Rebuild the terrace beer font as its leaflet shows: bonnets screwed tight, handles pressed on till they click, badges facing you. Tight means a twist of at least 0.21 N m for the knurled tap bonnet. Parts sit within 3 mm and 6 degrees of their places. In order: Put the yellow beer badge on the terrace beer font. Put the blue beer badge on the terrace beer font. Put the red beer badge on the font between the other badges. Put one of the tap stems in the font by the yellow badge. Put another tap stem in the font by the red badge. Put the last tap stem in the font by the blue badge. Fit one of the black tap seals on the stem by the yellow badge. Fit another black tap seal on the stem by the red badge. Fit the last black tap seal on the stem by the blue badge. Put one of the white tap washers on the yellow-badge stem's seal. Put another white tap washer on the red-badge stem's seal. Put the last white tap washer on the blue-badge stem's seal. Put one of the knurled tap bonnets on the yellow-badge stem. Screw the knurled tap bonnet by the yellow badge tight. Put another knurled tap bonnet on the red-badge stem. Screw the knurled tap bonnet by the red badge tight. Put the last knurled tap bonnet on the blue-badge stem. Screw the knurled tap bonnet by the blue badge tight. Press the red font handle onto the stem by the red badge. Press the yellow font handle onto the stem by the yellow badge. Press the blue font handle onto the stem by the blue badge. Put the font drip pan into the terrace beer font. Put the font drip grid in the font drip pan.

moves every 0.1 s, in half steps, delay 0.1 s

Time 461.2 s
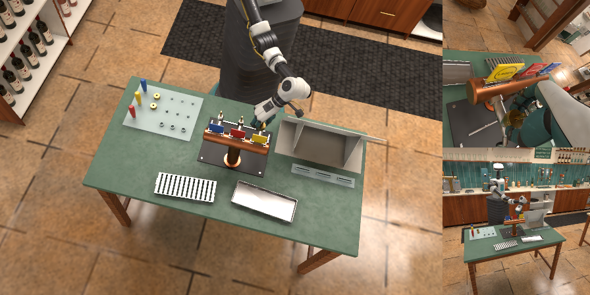C563 R562828450500600500409500457024t514527624i523565625m506566625r490543555l478542551e565798537

R500496506500496500500t501508498i500496499m500496499
R500494506500488500500t499500500i500499500m500499500
R500494506500470500500t499498500i500502500m500502500
R501496504500448500500t499496500i499504500m500504500
R501496504500424500500m500504500
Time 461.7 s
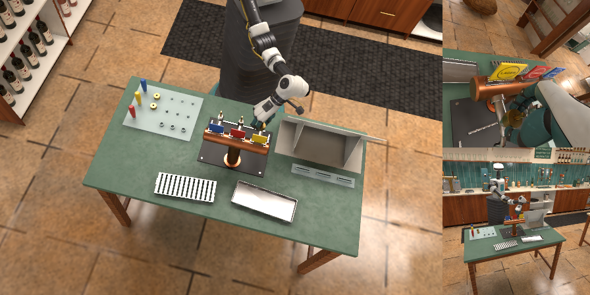C563 R561828451500600500420500439029t515524624i523568626m506568625r490543555l478542551e563804541

R501496503500406500500
R501496503498400499500i500501500r500499502l500499501
R501496503498398499500r500499504l500499503
R501496503500396500500i501501500
R501496503500396500500r500499507l501499506
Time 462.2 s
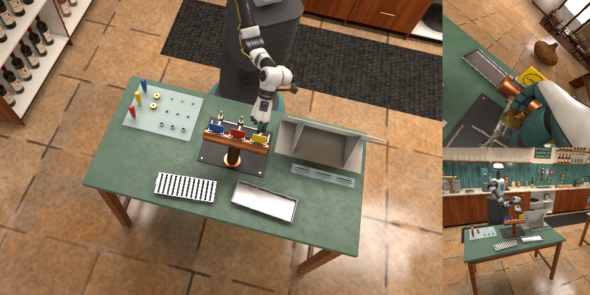C563 R561828451500600500497500400034t514522624i523571626m506571626r490542559l478541553e550814545

R501496503501398498500t501500500r500499505
R501496503501398498500r500499505l500500503
R501494503501398498500l500500502
R501496503501398498500r500500502
R502494501501398498500
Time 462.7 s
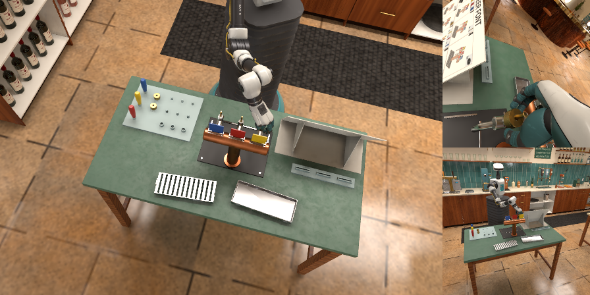C563 R561828451499600500578501438034t515522624i524571626m506571626r490540565l478540558e535808537

R501494503501400498500r500500501
R501494503501414498500l501499501
R501494504501434498500
R502494505501460498500
hold
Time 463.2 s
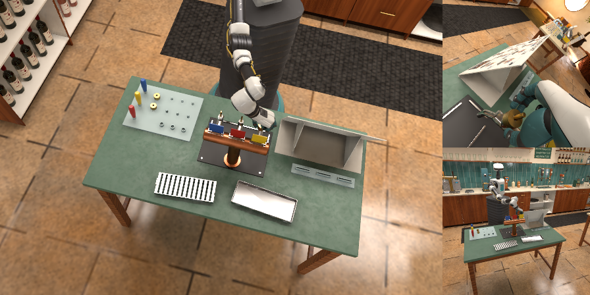C563 R562828451500600500600500500034t515522624i524571626m506571626r490540566l479539559e537789525

hold
hold
hold
R501496503500504500500t500504500i500494500m500494500
R501496503500506500500
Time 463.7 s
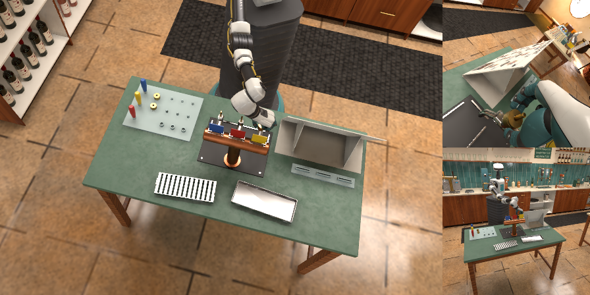C563 R561827451500600500600500500032t515523624i524570626m506570626r490540566l479539559e537789525

R501496504499508502500t500504500i500494500
R501496504497512501500t500499500i500494499m500499499
R501498504500530500500t500505499i500497499m500496498
R499498504500552500500t501512497i499495498m500493497r500500497l500500498
R499498504500576500500t502517496i499494498m500492497
